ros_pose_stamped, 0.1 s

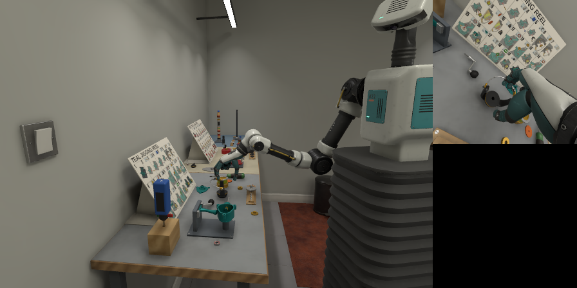R 535 -322 900, 10 -5 -99, 98 -18 11, 62, tips 15 8 124, 24 85 125, 6 86 125, -10 40 66, -21 39 60. Base. Camera 709 772 1300, -11 -97 -21, -99 12 -2
pose: {position: {x: 0.5354, y: -0.3221, z: 0.9004}, orientation: {x: 0.767, y: 0.639, z: 0.023, w: 0.054}}
gripper: {position: 0.0618}
thumb: {thumb_x: 0.0151, thumb_y: 0.0084, thumb_z: 0.1244}
index: {index_x: 0.0237, index_y: 0.0848, index_z: 0.1252}
middle: {middle_x: 0.0062, middle_y: 0.0855, middle_z: 0.1253}
ring: {ring_x: -0.0097, ring_y: 0.0401, ring_z: 0.0664}
little: {little_x: -0.0212, little_y: 0.0391, little_z: 0.0599}
base: {forward: 0.0000, left: 0.0000, turn_left: 0.000}

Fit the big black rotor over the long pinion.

pose: {position: {x: 0.5332, y: -0.3273, z: 0.8977}, orientation: {x: 0.737, y: 0.665, z: 0.001, w: 0.120}}
thumb: {thumb_x: 0.0153, thumb_y: 0.0082, thumb_z: 0.1243}
index: {index_x: 0.0237, index_y: 0.0843, index_z: 0.1252}
middle: {middle_x: 0.0062, middle_y: 0.0858, middle_z: 0.1252}
ring: {ring_x: -0.0098, ring_y: 0.0395, ring_z: 0.0658}
little: {little_x: -0.0207, little_y: 0.0391, little_z: 0.0593}
